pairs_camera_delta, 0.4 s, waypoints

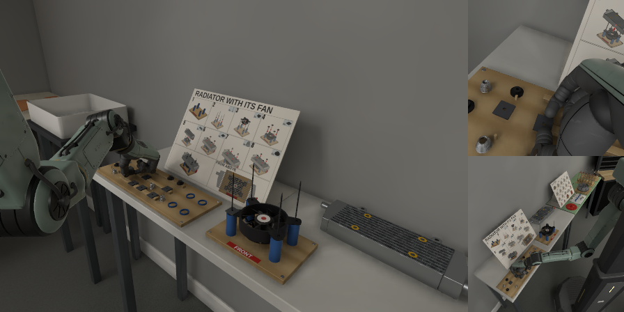R -315 57 960, -28 76 58, 70 -25 67, 8, tips 22 36 129, 24 74 130, 8 52 82, -13 49 73. Base. Camera 445, 4 -92 -39

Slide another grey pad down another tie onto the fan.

position x=+96 y=-29 z=-77 rotation rx=-0.3 ry=-0.5 rz=-0.1 grip=-2 thumb thumb_x=+1 thumb_y=+2 thumb_z=-1 index index_x=+0 index_y=-2 index_z=-1 middle middle_x=+0 middle_y=+0 middle_z=-1 ring ring_x=+0 ring_y=+0 ring_z=+0 | base forward=+0 left=+0 turn_left=+0.0
